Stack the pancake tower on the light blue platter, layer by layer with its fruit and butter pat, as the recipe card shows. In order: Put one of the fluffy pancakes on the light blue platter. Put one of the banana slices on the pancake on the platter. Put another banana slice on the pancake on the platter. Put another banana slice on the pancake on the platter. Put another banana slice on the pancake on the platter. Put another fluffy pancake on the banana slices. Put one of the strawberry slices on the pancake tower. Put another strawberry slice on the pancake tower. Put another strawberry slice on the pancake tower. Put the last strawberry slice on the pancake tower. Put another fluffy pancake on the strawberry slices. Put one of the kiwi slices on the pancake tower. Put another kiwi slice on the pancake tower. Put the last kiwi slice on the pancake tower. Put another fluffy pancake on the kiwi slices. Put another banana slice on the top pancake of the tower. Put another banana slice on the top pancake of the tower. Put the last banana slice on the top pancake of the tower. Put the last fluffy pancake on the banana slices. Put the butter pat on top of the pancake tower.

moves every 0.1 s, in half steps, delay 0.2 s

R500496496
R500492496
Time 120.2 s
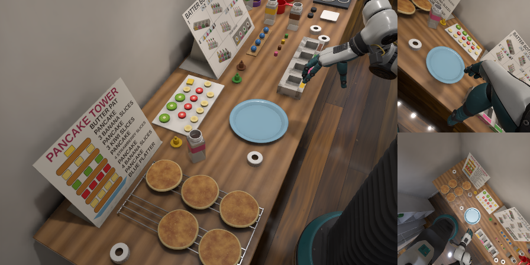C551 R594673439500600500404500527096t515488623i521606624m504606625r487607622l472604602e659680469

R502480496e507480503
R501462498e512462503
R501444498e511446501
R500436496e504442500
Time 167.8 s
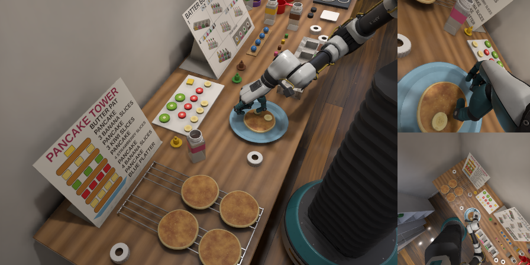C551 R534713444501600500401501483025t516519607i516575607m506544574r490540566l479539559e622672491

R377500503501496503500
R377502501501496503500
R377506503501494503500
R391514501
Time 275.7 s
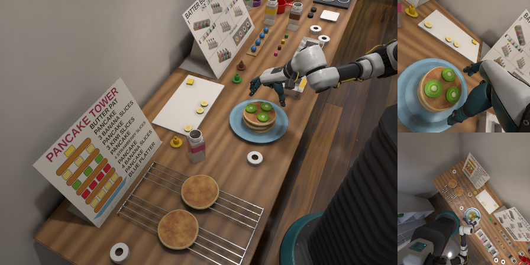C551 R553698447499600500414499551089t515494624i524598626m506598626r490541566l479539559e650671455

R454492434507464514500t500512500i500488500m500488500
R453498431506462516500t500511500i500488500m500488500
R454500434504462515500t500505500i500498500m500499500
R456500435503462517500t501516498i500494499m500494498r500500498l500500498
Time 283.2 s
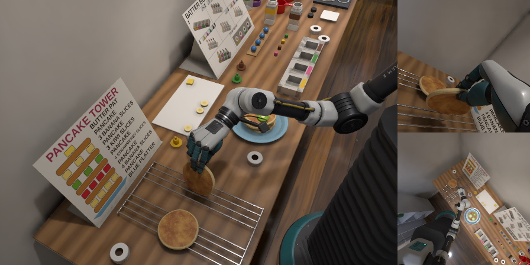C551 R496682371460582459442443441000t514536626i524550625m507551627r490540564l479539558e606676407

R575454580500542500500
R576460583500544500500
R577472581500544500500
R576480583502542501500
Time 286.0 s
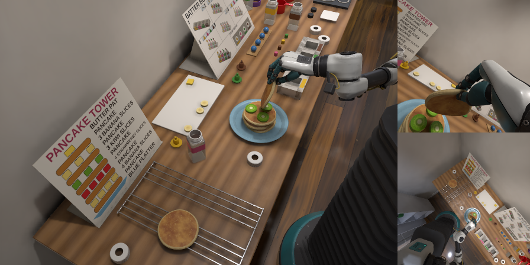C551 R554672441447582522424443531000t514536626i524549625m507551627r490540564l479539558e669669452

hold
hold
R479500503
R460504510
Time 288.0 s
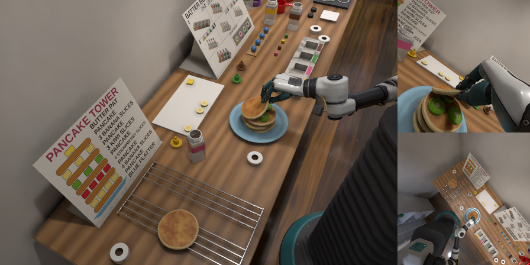C551 R553695440447582522424443531000t514536626i524549625m507551627r490540564l479539558e675673439

R513524491
hold
hold
hold
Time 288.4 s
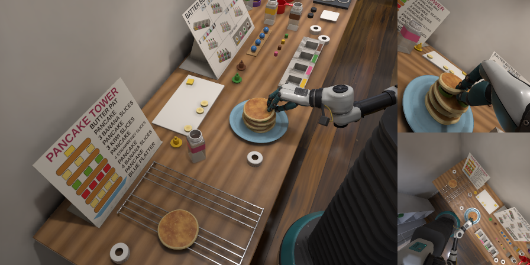C551 R557702438447582522424442531000t514536626i524550625m507551627r490540564l479539558e679672437

hold
hold
R497498496
R495498496
hold
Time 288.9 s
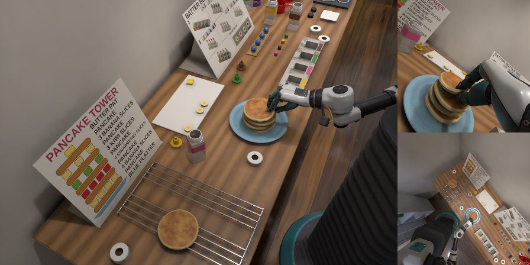C551 R557702439447582522424443531000t514536626i524549625m507551627r490540564l479539558e679672437

hold
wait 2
Rt501505498i500504500m499500498
Rt501497499i500511501m499509499r500500501l500500501
Rt501492499i500512500m499516500r500500502
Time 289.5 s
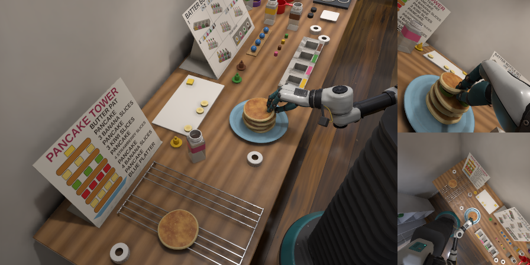C551 R557702438447582522424443531000t514536626i524550626m507551627r490540564l479539558e679673436

Rt501491499i500514500m500514499
Ri500510499m500508499l500500501
Rm500502499
hold
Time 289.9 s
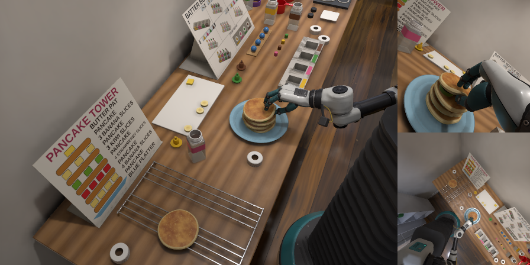C551 R557702438447582522424443531023t515528625i524565626m506567626r490540566l479539559e679673436

R502496496
R523484489i500499500
R543468480i500499500
R541442480
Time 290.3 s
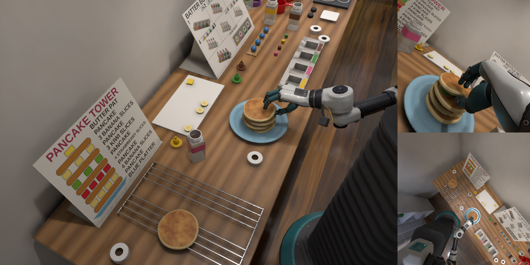C551 R558701438447582522424443531025t515527625i524567625m506567625r490540566l479539560e680672436

R522426486
R505440494
hold
R496494498500500500500
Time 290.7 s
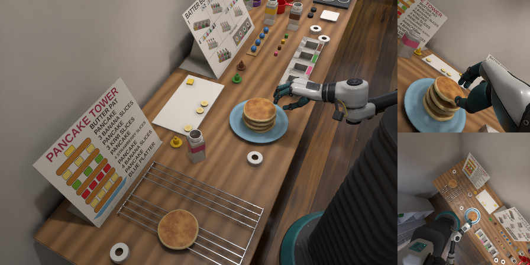C551 R564690436447582521424443531025t515527625i524566625m506567625r490540566l479539560e685670435

hold
hold
hold
Rt500499500i500502501m500499500
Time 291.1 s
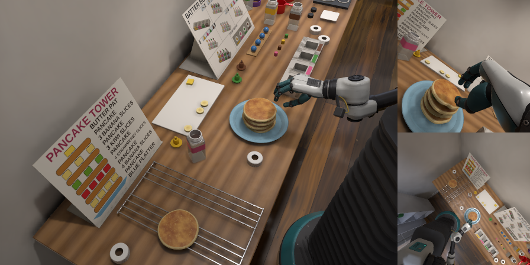C551 R564690436447582521424443531025t515527625i524566625m506567625r490540566l479539560e685670435

Rt500491502i499512503m499491494
R497498496t499477502i497525502m499481478
Rt500470500i496532499m499480462
Rt500470497i493526496m499487462
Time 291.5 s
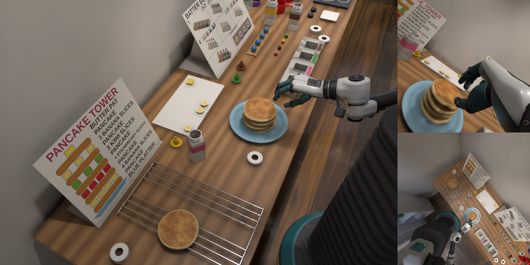C551 R564690436447582521424443531035t515517626i523579628m507556617r490540566l479539560e685670435

Ri494516495
Rm501499487
Ri498503499
Ri499503499m501500496
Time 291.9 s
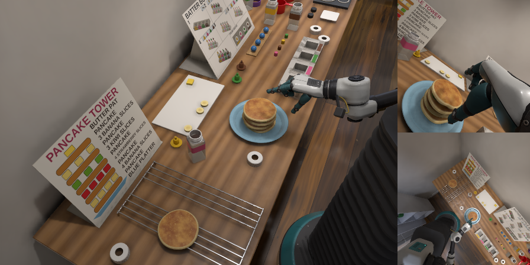C551 R564690436447582521424443531069t515489623i516603625m506543578r490540566l479539560e685670435

hold
hold
hold
R477488507498500495500t500515501i500489501
R454480518496500489500t501516501
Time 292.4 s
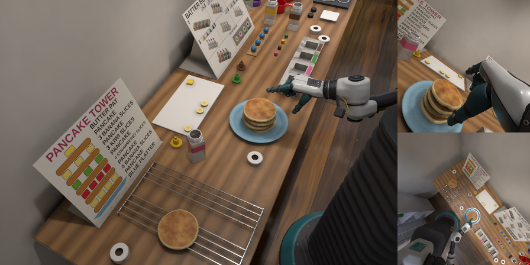C551 R564690436447582521424443531072t515488623i515605624m506543574r490540566l479539560e685670435

R424480530493500483500t500514499i500487500
R409488538492500479500t500509493i500487489
R401500541492500476500t500511485i500486483
R402508542492500476500t501510485i501489485
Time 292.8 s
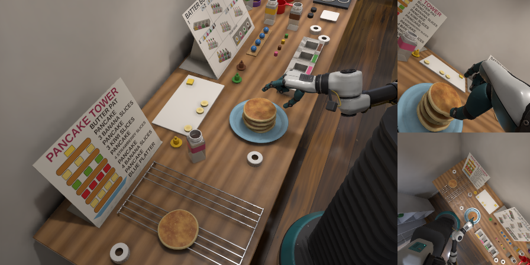C551 R554687440453586518420450533048t515504623i515591625m507543574r490540566l479539560e669673444

R405520541492502476500t501509489i500497493
R406526539492502476500i501497498
R407536537491500478500t500506498i500499500
R409542538491500478500t501509498i501494499m500500497r500500498l500500498
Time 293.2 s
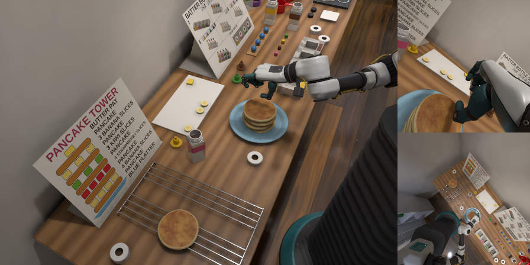C551 R536691448467594513413465535028t516517608i516577608m507543574r490540566l479539560e647674450

R412548540492500480500t500502500i500497499m500500499r500500499l500500499
R415550539492500480500t500504499i501493498m500500498r500500498l500501498
R416554537492500480500t500495500i500502500m500500502r500500501l500500501
R417554535492500480500t500496500
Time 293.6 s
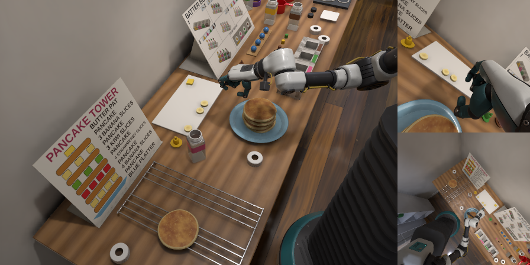C551 R520699455482598507409480537020t517523606i517573607m507543573r490540565l479539558e627674446

R420556533493500481500
R427558532494500484500
R444556524497502488500
R464550516497502492500
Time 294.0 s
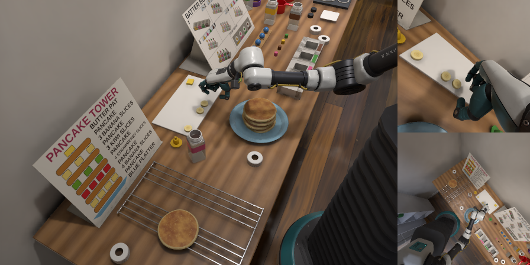C551 R504710462495600501407495537024t517520606i517575607m507543574r490540566l478539559e606669439

R484534506
hold
hold
R505496498502500501500
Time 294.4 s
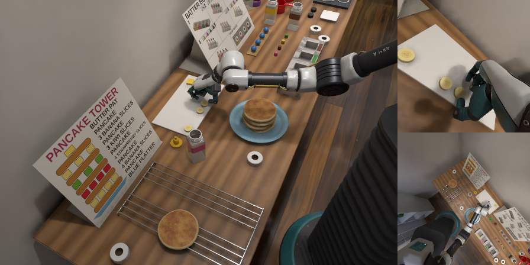C551 R497719465501600499407501538025t517520606i517575607m507543574r490540566l478539559e598666435

hold
R503504499t500504500i500495500
R505520498502500501500
R507528499i500495500
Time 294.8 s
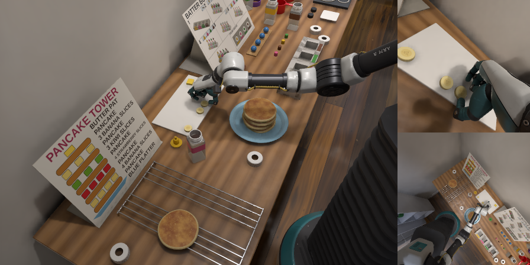C551 R498719465500600500407500538024t517520606i517575607m507543574r490540566l478539559e598666435

R507520499i500495500
Rt500502500i500495500
Rt501503500i501496500
Rt501503500i501496500
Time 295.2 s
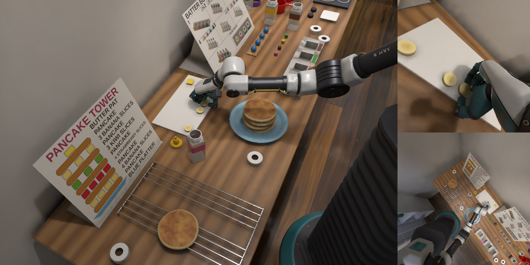C551 R498723465500600500407500538017t517524606i517568607m507543574r490540566l478539559e598666434

Rt501504500i501495500
Rt500504500
Rt500502500i499500500
R504486495i500499500m500500499
R510464494r500500499l501500499
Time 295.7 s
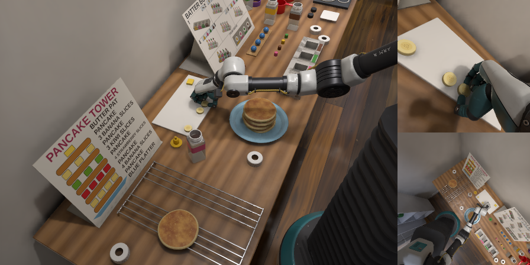C551 R498723465500600500407500538013t517526607i518564608m507543574r490540566l478539559e598666434

R522438491m500500498
R547422480
R569422471
R584426463
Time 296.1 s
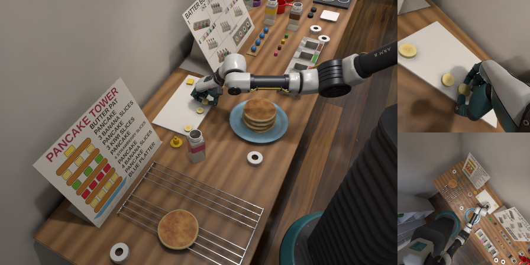C551 R500718465500600500407500538013t517527607i518566608m507543573r490540565l479539559e601667436

R589434463
R590442461
R595452459
R599462456r500500499
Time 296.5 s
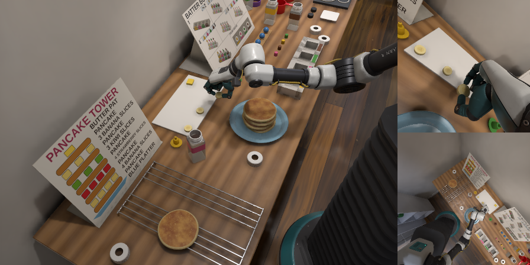C551 R516704458499600501407499538013t517527607i518565608m507543572r491540565l479539558e620672446

R599482456
R591506459
R571528467
R541540480
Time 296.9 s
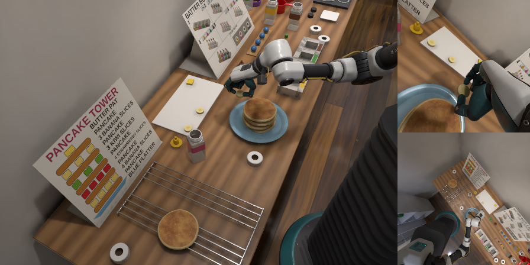C551 R534698451499600501407499538013t517527607i518565608m507543572r491540564l479539558e636671453

R516536490i500497499
R502520496
R498506499
hold
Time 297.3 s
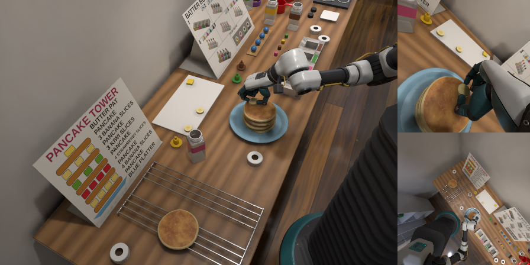C551 R542705448500600500407499538013t517527607i518565608m507543572r491540564l479539558e643673451

hold
hold
Rt500499499i500500499
Rt499496500i499505499m500500501r499500501l500500501
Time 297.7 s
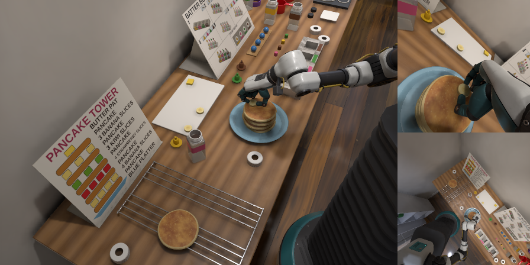C551 R542705448500600500407500538012t517527607i517565608m507543572r491540564l479539558e643673451

Rt499493500i499509500m500500502r499500502
Rt499494500i499509500r500500502
hold
Ri500502500
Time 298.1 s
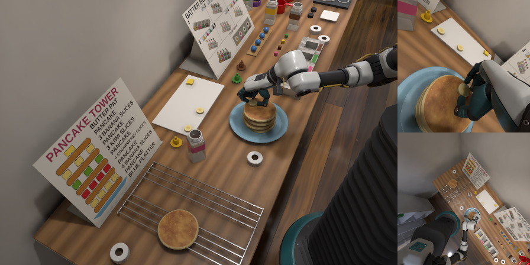C551 R542705448500600500407500538019t517523607i517570608m507543573r490540565l479539559e643673451

hold
R499494497
R491474500
R477450502500498500500
R443450508500494500500
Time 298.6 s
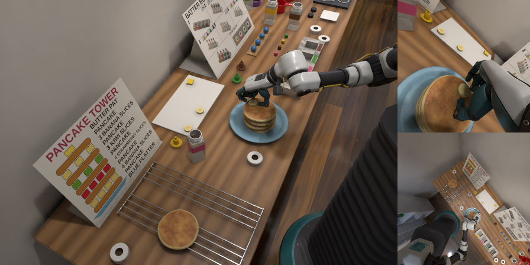C551 R542705448500600500407500538025t516519607i516575608m507543574r490540566l479539559e642673452

R409470514500490500500
R388502517501488498500
R380520518500488500500
R385538518502488501500
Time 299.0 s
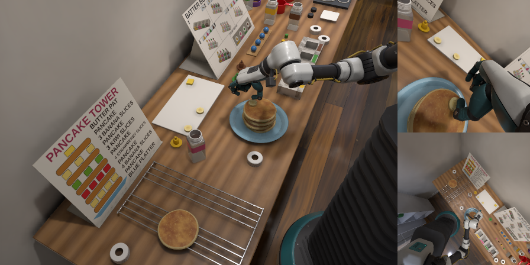C551 R530698450500600500406500534025t516519607i516575608m507543574r490540566l479539559e627672449

R392548517502488501500
R401556517502488501500
R405560517501490503500
R425562513501492503500
